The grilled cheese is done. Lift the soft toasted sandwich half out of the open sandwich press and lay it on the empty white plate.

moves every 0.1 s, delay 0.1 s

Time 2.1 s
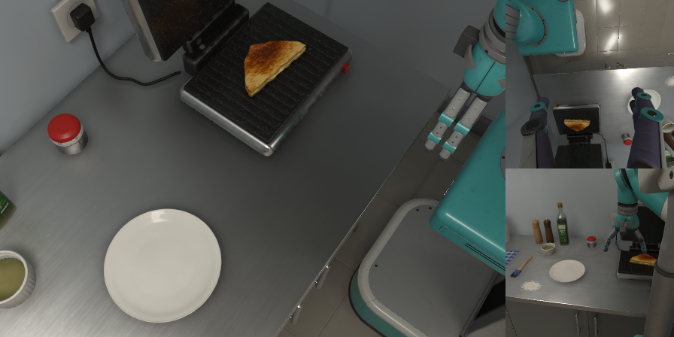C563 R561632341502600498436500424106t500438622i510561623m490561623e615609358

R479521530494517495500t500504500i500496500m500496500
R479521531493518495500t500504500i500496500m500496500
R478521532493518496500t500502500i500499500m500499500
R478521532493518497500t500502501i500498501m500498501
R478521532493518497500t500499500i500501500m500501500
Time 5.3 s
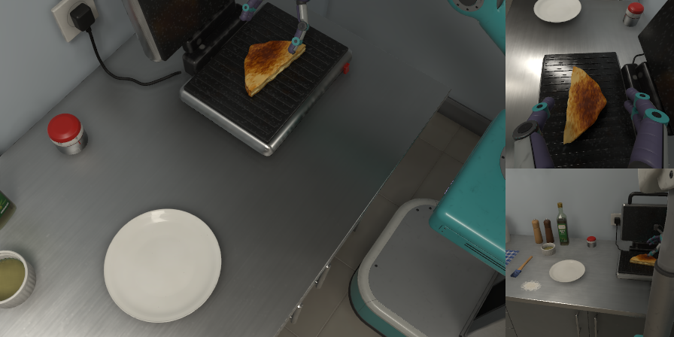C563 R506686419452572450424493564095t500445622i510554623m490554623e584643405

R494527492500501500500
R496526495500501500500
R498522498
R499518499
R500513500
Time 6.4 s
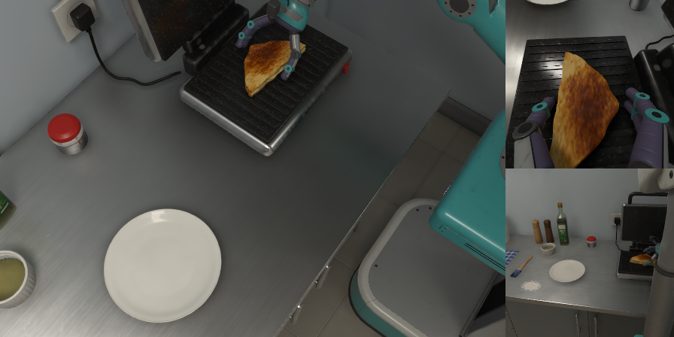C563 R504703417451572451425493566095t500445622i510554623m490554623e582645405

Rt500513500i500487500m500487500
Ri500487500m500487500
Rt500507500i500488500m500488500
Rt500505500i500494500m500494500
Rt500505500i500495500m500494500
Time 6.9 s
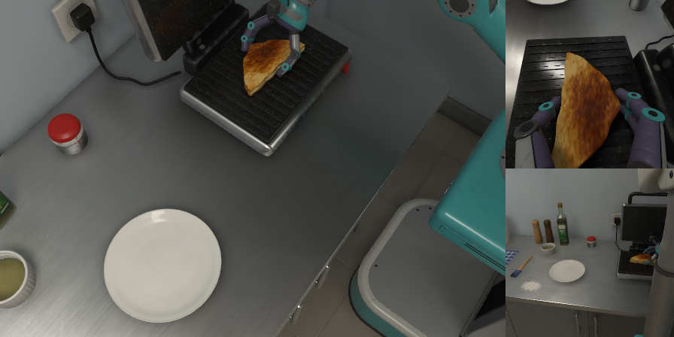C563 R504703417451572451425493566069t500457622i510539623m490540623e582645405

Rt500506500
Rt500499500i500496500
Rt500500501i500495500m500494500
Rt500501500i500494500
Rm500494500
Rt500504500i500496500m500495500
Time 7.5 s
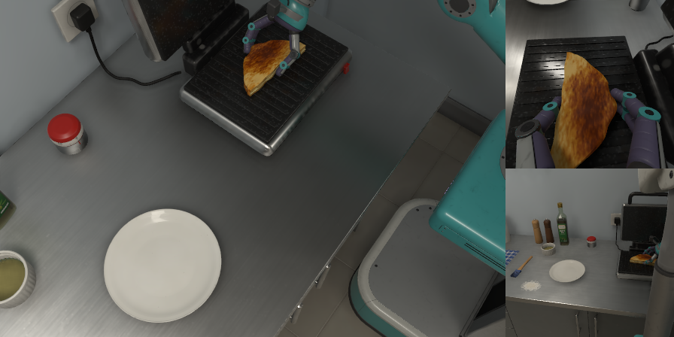C563 R504702417451572451425493566063t500458622i510533623m490536623e582645405

Ri500496500m500495500
Rm500495500
R500496499t500503500i500497500m500495500
R500490499
R499483497
R498479495t500502500
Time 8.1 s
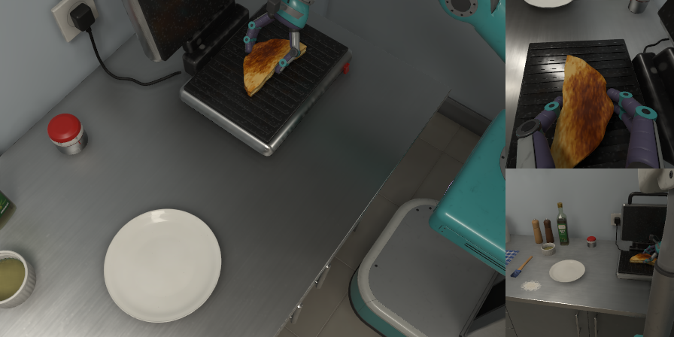C563 R504700416451572451425493566057t500460622i510529623m490532623e582645404

R495480489
R493483486
R495490489499500500500t500501500m500498500
hold
hold
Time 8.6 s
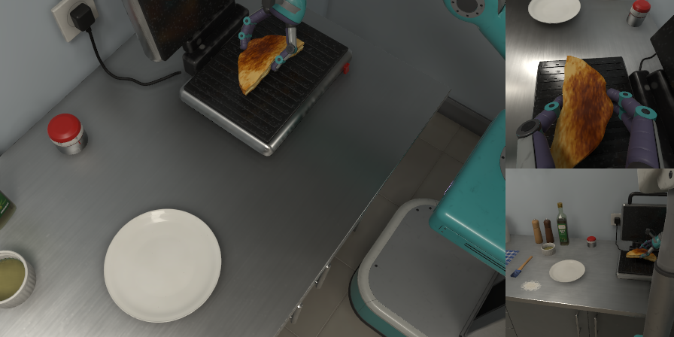C563 R502692411451572451425494566056t500460622i510529623m490532623e582641401

hold
R494497486500502500500
R487494471500504501500
R481494458500506501500
R478495452499507501500
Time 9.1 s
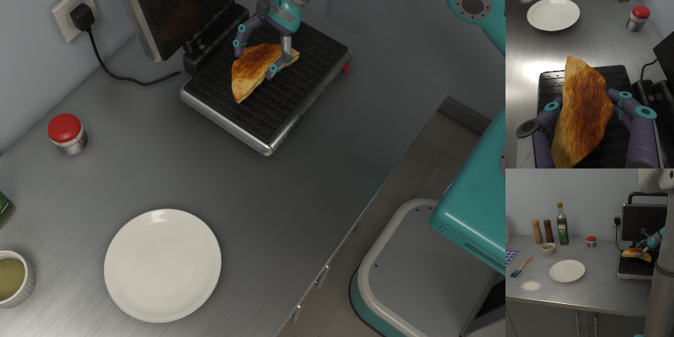C563 R498691404448571452427493568056t500460622i510529623m490532623e582638398

R476498449499508501500
R475500448499508501500
R476502448499507501500
R476504448499507501500
R476506448499507501500
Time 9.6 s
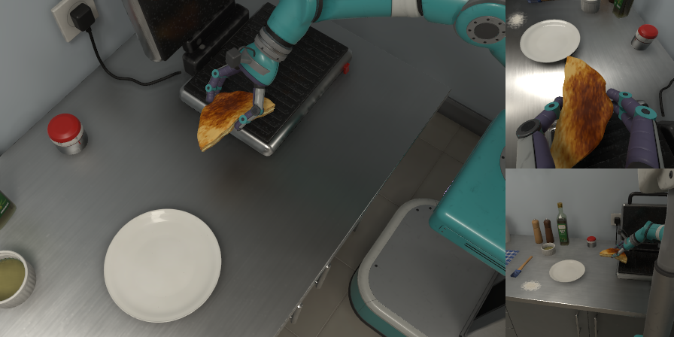C563 R485690377442570458437494578056t500460622i510529623m490532623e579633383

R476506448500508501500
R476506449500508502500
R476506449499507502500
R476508449499507502500
R476511449499508501500
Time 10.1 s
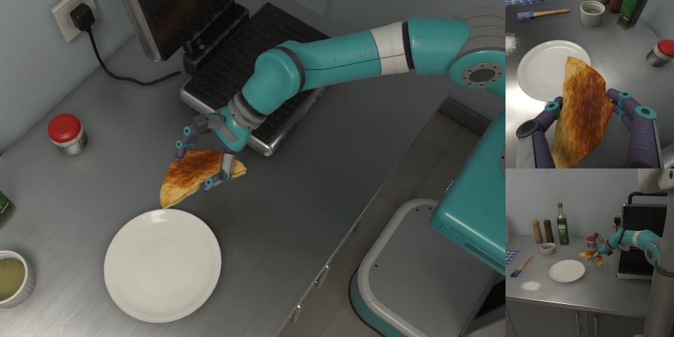C563 R473694351435568466448493585056t500460622i510529623m490532623e573637368

R477515450499508501500
R478519453499507502500
R481523460500505502500
R485526469
R489527479
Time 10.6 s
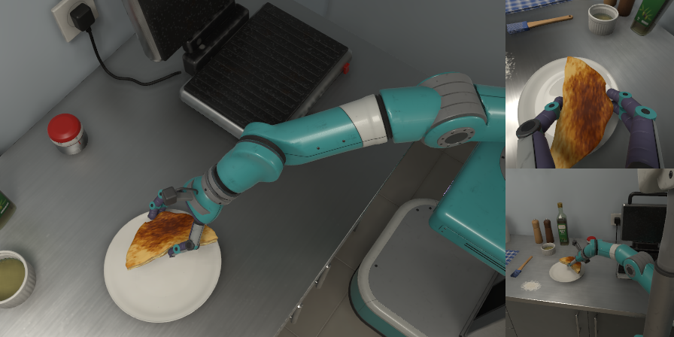C563 R461704327431567474458492590056t500460622i510529623m490532623e565652354

R493525486
R496520492
R498514496
R500507499
R500502500
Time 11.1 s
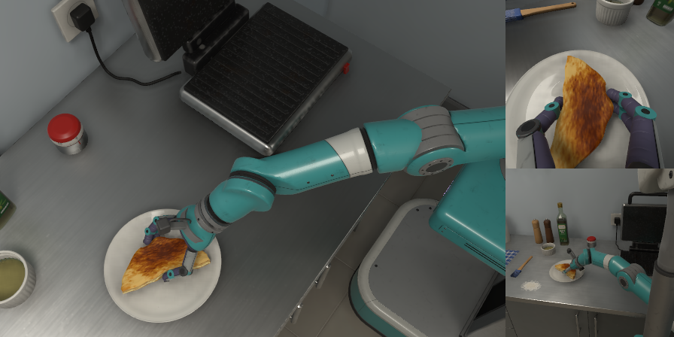C563 R459714321430567474458492591056t500460622i510529623m490532623e562666350

hold
hold
Rt500501500i500501500m500499500
R500499501499500499500t500495502i500508502m500506502
Rt500484502i500523502m500519502
R500499501t500481501i500527501m500528500
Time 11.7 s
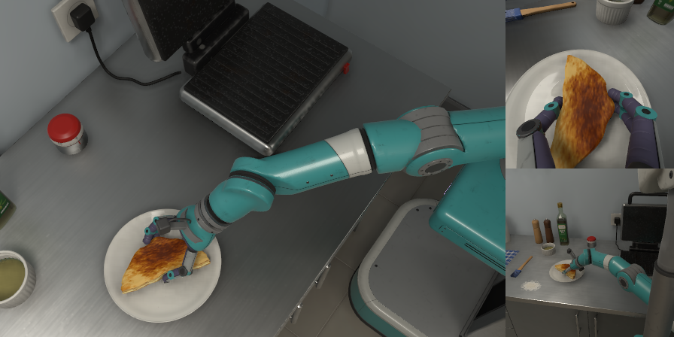C563 R459714322431567473458493591063t500457623i510533624m490535625e562667350

R500499500t500482498i500526498m500523498
R500497500m500515497
R501491500m500506498
R503482501
R510472502
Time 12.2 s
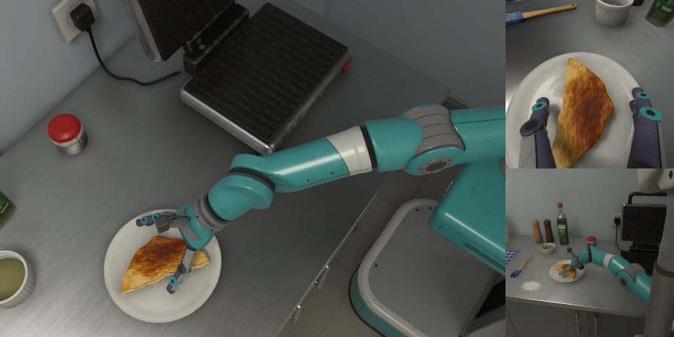C563 R459712322431567473458493591106t500437622i510562623m490562623e562666350

R518464504
R527460507
R534460509
R534465509
R529473507
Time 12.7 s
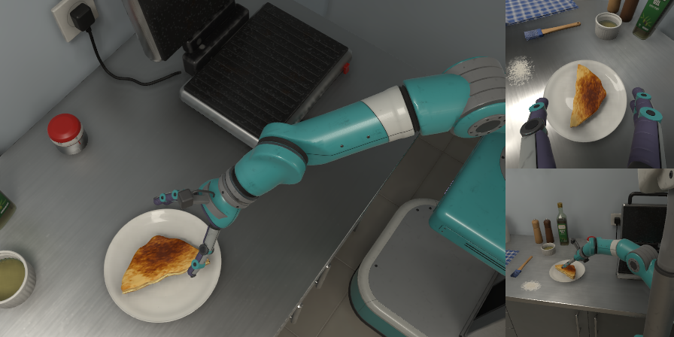C563 R471693325430567473458493591106t500436622i510563623m490562623e571642352

R516485504
hold
R500500500
R500500500500500500500
hold
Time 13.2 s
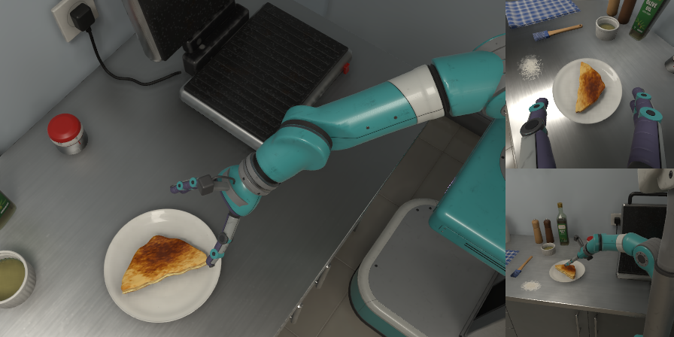C563 R477688326431567473458493591106t500436622i510563623m490562623e578632353

hold
hold
hold
hold
hold
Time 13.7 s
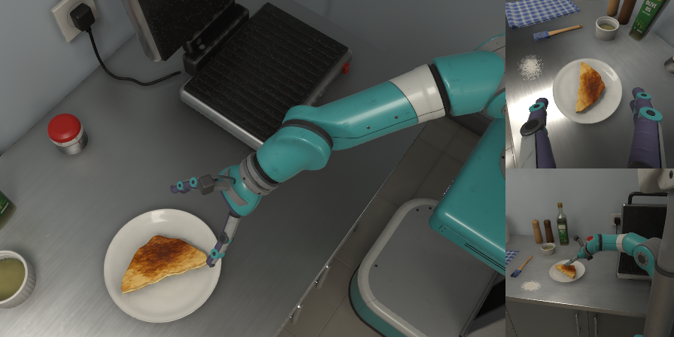C563 R477688326431567473458493591106t500436622i510563623m490562623e578632353

hold
hold
hold
hold
hold
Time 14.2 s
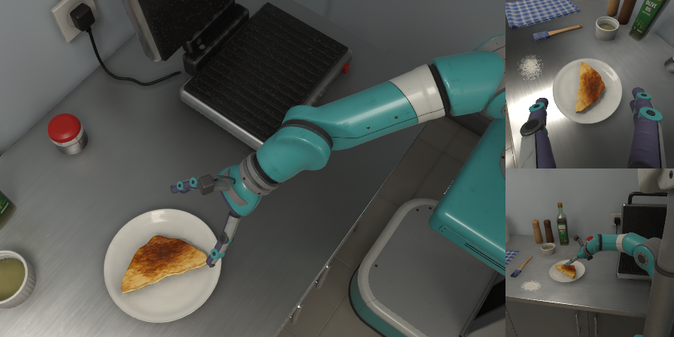C563 R477688326431567473458493591106t500436622i510563623m490562623e578632353

done
